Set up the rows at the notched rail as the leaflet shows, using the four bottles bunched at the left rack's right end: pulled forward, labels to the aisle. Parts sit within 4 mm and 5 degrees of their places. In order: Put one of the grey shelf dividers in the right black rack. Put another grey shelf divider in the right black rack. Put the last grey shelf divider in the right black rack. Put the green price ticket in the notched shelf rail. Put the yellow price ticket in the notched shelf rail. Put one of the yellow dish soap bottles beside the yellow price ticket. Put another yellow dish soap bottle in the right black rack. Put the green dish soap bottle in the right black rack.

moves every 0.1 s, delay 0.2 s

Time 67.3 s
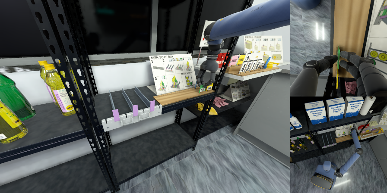C529 R605568413500600500460500592002t500488677i515512678m485513678e615472301 E514529

Rt500504498i500497499m500498499
Rt500510495i500494497m500494497
Rt500516492i500491495m500491495
Ri500490495m500490495
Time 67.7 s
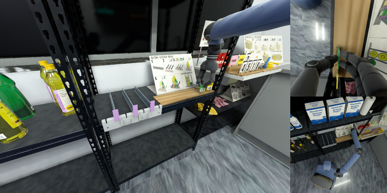C529 R606568413500600500460500592000t500489677i515510678m485511678e615472301 E514529

R499494499t500515493i500489495m500489495e494499503
R499487500e490496502
R498479500
R498475500
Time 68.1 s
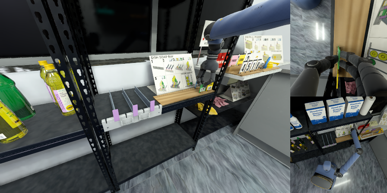C529 R606566413500600500460500592000t500490676i515510678m485510678e613470301 E514529

R499476500
R499480500
R499486501
R498493500
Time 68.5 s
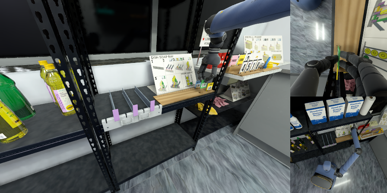C529 R605557414500600500460500592000t500490676i515510678m485510678e609467300 E514529

R499497499
hold
hold
hold
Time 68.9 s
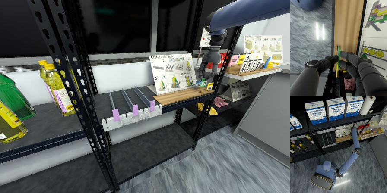C529 R605555414500600500460500592000t500490676i515510678m485510678e608466301 E514529

R489497495
R477497489
R464495482e504492490
R454495477e504491488
R445494473500500501500e504491488
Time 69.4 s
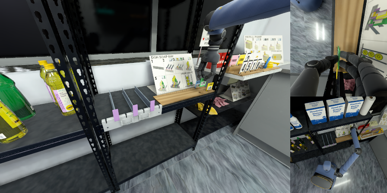C529 R599555411500600500460500592000t500490676i515510678m485510678e609464297 E514529

R440494471e503493489
R438493470500500501500e501494491
R438493469e499495493
R438493469500500501500e497495495
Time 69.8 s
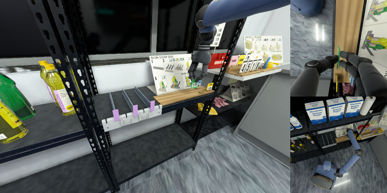C529 R576553400500600501460499592000t500490676i515510678m485510678e610460292 E514529

R438493470500500502500e493493496
R438494470e484486492
R438494469e482486493
R439494468e486492498
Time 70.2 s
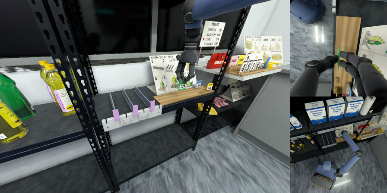C529 R551551387500600502460498592000t500490676i515510678m485510678e605454288 E514529

R440495468500500502500e490496502
R443496465e491498502
R445497462e491498503
R447499460e492499503
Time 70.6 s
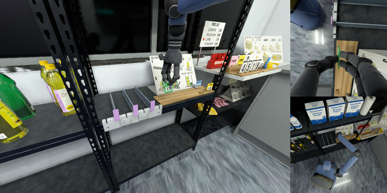C529 R526549374499600502460498592000t500490676i515510678m485510678e599451287 E514529

R450500460500499501500e492499504
R457503464e494502505
R464507470499500502500e498509513
R475517481e502515520
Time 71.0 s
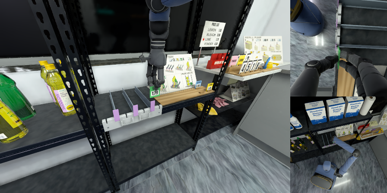C529 R505549358499600504460496591000t500490676i515510678m485510678e594449288 E514529

R485525490499500501500
R493530497
R496530500
R498526501
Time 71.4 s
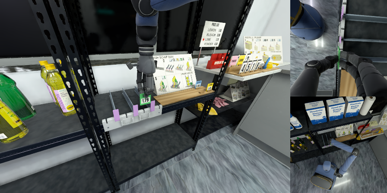C529 R496558350498600503460497591000t500490676i515510678m485510678e594455295 E514529

R498521500e503511511
R499511500
hold
R499499499
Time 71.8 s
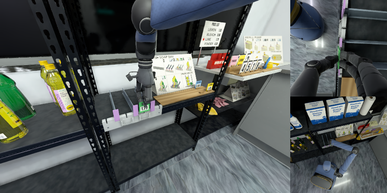C529 R496567351498600502460497591000t500490676i515510678m485510678e595459300 E514529

hold
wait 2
R499501502501500500500
R498503503502500499500
R498505502
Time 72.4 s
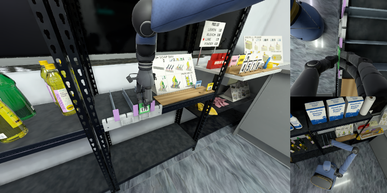C529 R496568351498600503460497591000t500490676i515510678m485510678e595459300 E514529

R498506500
R499508500
R500511499
R499513499
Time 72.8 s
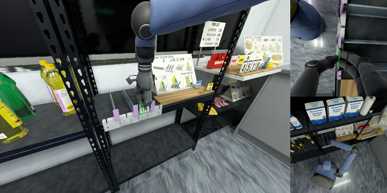C529 R496571352499600504460496591000t500490676i515510678m485510678e594460302 E514529

R499512499501500500500
R499507499
R499502500
hold
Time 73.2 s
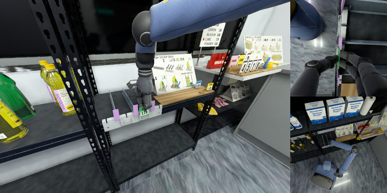C529 R496576352499600505460495591000t500490676i515510678m485510678e595463304 E514529

hold
R499499499t500510496i500492497m500492497
Rt500504499i500497499m500497499e499498499
Rt500499500i500501500m500501500
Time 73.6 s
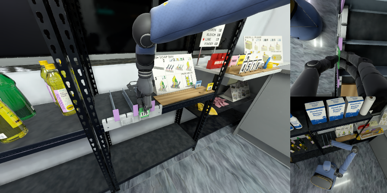C529 R496577352499600505460495591000t500490676i515510678m485510678e595463304 E514529

Rt500498500i500502500m500502500
Rt500497500i500503500m500503500
Rt500496500i500504500m500504500
Rt500493500i500507500m500506500
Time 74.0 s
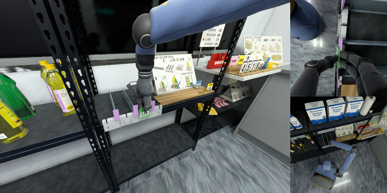C529 R496577352499600505460495591002t500488677i515512678m485512678e594462304 E514529

Rm500504500
Ri500503500
hold
R499498499
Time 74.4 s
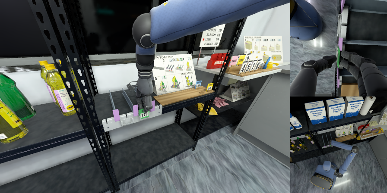C529 R496577352499600505460495591013t500482677i515518678m485517678e594462304 E514529

R499488500
R499477500
R499464500
R500456500e497481479
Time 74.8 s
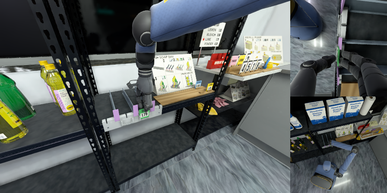C529 R496572352499600505460495591015t500481677i515518678m485518678e595460302 E514529

R506457502500500499500e497481477
R513464507e500485481
R525477514500500498500e507492486
R536488520e511497490
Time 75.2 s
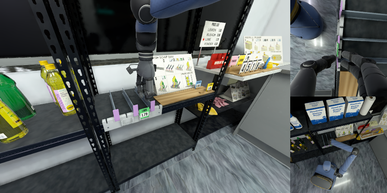C529 R499555354499600505460495591015t500480677i515518678m485518678e595453293 E514529

R547496526500501497500e515500491
R554498529e516501492
R558499531501500496500
R558499531501500496500
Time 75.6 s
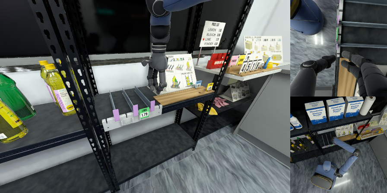C529 R518553364501600505460496592015t500480677i515518678m485518678e601452288 E514529

R558498531501500496500e511502496
R558499531501500496500e508502497
R558499531501500496500e507503499
R558499532501501496500e506504502
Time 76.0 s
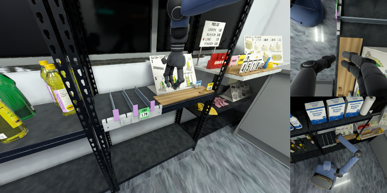C529 R543552377505600505460498592015t500480677i515518678m485518678e606453286 E514529

R558498531502501496500e504504504
R558498531502500495500e502505505
R558499531501500495500e500507508
R558499532501500496500e499508511
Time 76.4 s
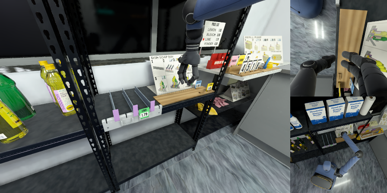C529 R568552391509599506460498592015t500480677i515518678m485518678e609455287 E514529

R558499532501500496500e499509513
R558498531501500496500e497510515
R557498531502500495500e495511517
R557498531502500495500e494513520
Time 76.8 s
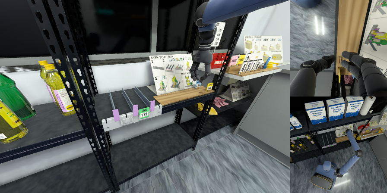C529 R593552404512599506460500592015t500480677i515518678m485518678e608458291 E514529

R555499530501500496500e493515523
R550500527501501496500
R539506521
R527512515501500497500
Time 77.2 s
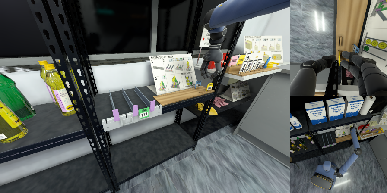C529 R617552417516598506461501592015t500480677i515518678m485518678e605464299 E514529

R515518508
R505518504
R500511501
R498503500501500499500
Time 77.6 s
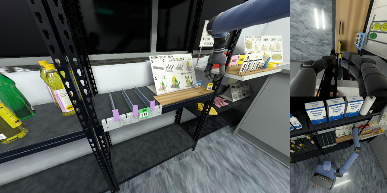C529 R625559421518598506461501592015t500480677i515518678m485518678e607469303 E514529

R498498499
hold
hold
hold
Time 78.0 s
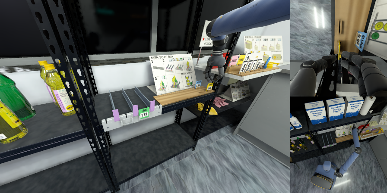C529 R625560421519598507461501592015t500480677i515518678m485518678e608469303 E514529

R497506498
R495513498500499501500
R496517498e508508503
R498515499e506507503
R498508499
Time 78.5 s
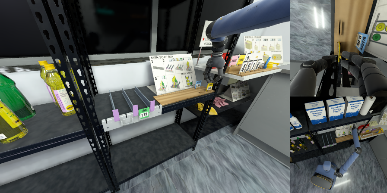C529 R624564421519598507460501592015t500480677i515518678m485518678e610470303 E514529

R498502499
hold
hold
Rt500505500i500496500m500496500
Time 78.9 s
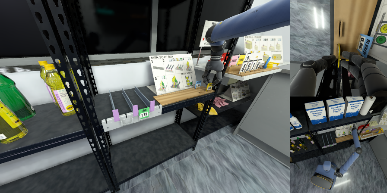C529 R624568421518598507460501592015t500480677i515518678m485518678e612471303 E514529

Ri500495500m500495500
Rt500506500i500495500m500495500
Rt500506500i500495500m500495500
Rt500505500i500495500m500495500
Rt500505500i500495500m500495500
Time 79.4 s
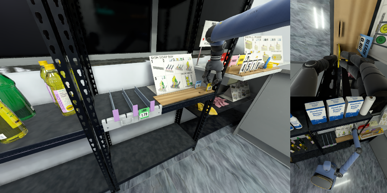C529 R624568421518598507460501592006t500485677i515514678m485514678e612471303 E514529

Rt500501500i500499500m500499500
Rt500507497i500496498m500496498
Rt500512494i500492496m500492496
Rt500516492i500489495m500488495
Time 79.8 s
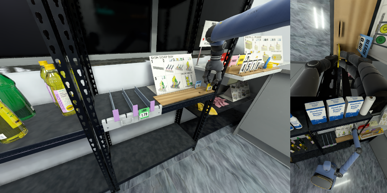C529 R624568421518598507460501592000t500488678i515511679m485511679e612471303 E514529

R499497499t500515493
R499491500m500488495
R498483500
R498477500
R498474500
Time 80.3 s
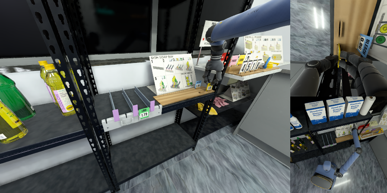C529 R624567421518598507460501592000t500490677i515510678m485510678e611471303 E514529

R499477500
R499483500
R499490500
hold
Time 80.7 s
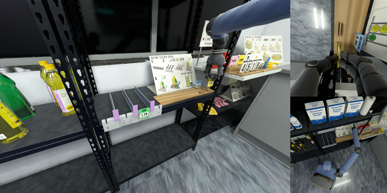C529 R623557421518598507460500592000t500490677i515510678m485510678e607468303 E514529

hold
hold
R489498494
R477497488e499493493
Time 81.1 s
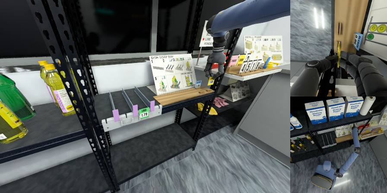C529 R623556421518598507460500592000t500490677i515510678m485510678e606468303 E514529

R463495482e499489487
R452493477e499488486
R444494473e499488486
R440494471500500501500e498487486
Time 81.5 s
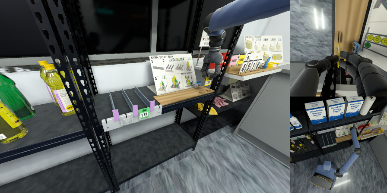C529 R609555415519598508460500592000t500490677i515510678m485510678e606462297 E514529

R438495470e496488488
R437494469500499501500e494489490
R437494469e492491493
R437494469e490492495
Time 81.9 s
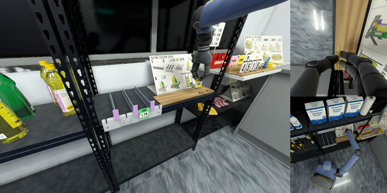C529 R584553402519598509459500591000t500490677i515510678m485510678e604456291 E514529

R437495470e487492497
R437494470e478486493
R437493469e472482489
R437494469500500502500e475485492
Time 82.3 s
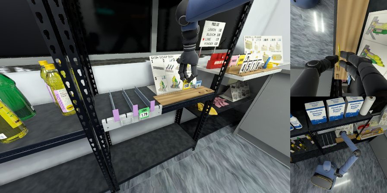C529 R558551390519598509459499591000t500490677i515510678m485510678e597450287 E514529

R438495469e480491497
R439495469e481494500
R439496467e480495502
R440497466e480496502
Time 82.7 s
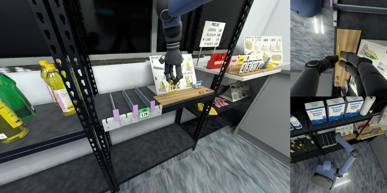C529 R532549377518598510459498591000t500490677i515510678m485510678e587444284 E514529

R442498466e479497502
R444498465499499501500e479497502
R444499465e478497503
R444500464e477498503
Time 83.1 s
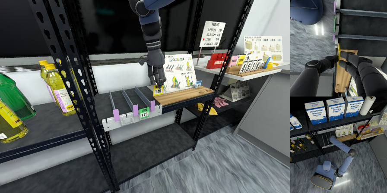C529 R509548363518598510458498591000t500490677i515510678m485510678e577442284 E514529

R445500464e475498503
R446500464500500501500e475499503
R452502467e477500505
R460507473e480503507
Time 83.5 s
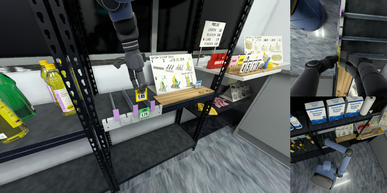C529 R486549348518598511458498591000t500490677i515510678m485510678e566440284 E514529

R472515483e487507513
R482525491e493512519
R491530498499500501500e498514521
R496530500e501514521
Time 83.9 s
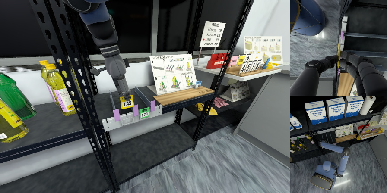C529 R474555340518598511458498591000t500490677i515510678m485510678e558442289 E514529

R498526501e502513518
R498521500e501511515
R499512500e501507509
Re502502504
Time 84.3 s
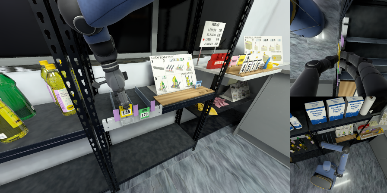C529 R473567340517598510458498591000t500490677i515510678m485510678e557447296 E514529

hold
hold
R499502503501500500500
R499504505
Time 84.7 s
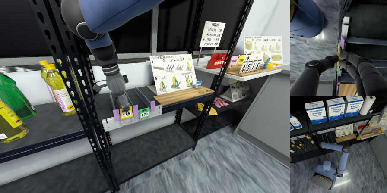C529 R473568341517598510458498591000t500490677i515510678m485510678e558448296 E514529

R498506504
R499506501
R499508499
R499510499
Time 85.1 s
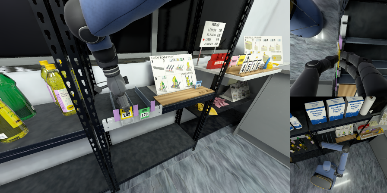C529 R473571342517598511458497591000t500490677i515510678m485510678e557449298 E514529

R499512499
R499511499
R499507499
hold
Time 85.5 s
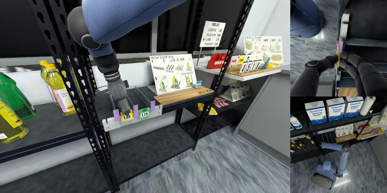C529 R473576342517598511458497591000t500490677i515510678m485510678e557452301 E514529

hold
Rt500507497i500494498m500494498
Rt500499500i500499500m500499500
Rt500498500i500501500m500501500
R499500499500500499500t500498500i500503500m500503500
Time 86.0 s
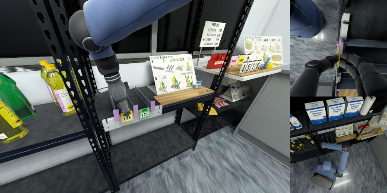C529 R473576342517598511458497591000t500490677i515510678m485510678e557452302 E514529

Rt500497500i500505500m500504500e496499498
Rt500492500i500510501m500508500
Rt500483500i500519501m500515500
Rt500478500i500523501m500521500
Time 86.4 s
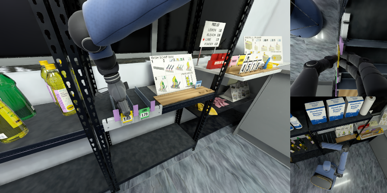C529 R473576342517598511458497591003t500486677i515511677m485513678e556451301 E514529

Ri500528500
Ri500513500
Ri500502500
Rt500500499i500495500
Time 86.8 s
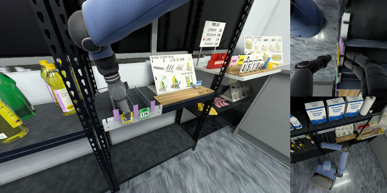C529 R473576342518598511458497591050t500464677i515539678m485534678e556451301 E514529

R500494500
R500483500
R500472499500499500500
R502464498500497500500i500499500e506485480
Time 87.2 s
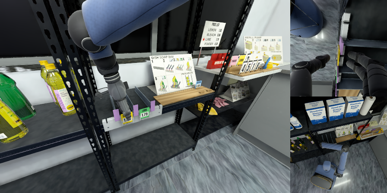C529 R473575342518598511458497591051t500463676i515537678m485536678e556451300 E514529

R508460495499492500500e513481474
R516457489497483501500e525480469
R522458484496475501500e534481466
R526459482495471501500e537483464
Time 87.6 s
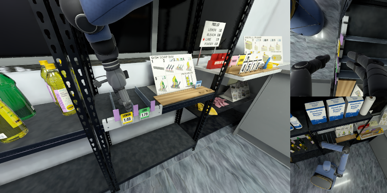C529 R475560341516598511450498587050t500463676i515536678m485536678e563442288 E514529

R526460480495470500500e537485462
R526460478495470500500e535486461
R524459474495469500500e533487458
R522457470495469500500e533491464
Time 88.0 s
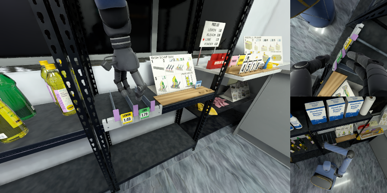C529 R486542333510599510419502558050t500463676i515536678m485536678e579435272 E514529

R520456465495470500500e532496470
R517455462495472500500
R515455459495473500500
R513454457495473500500
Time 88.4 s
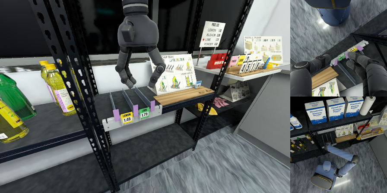C529 R496525320504600508401503517050t500463676i515536678m485536678e593433256 E514529

R512457458495474500500e506489445
R512460462495476500500e499489444
R509467468496480499500e496491458
R506476477497486499500e497495479
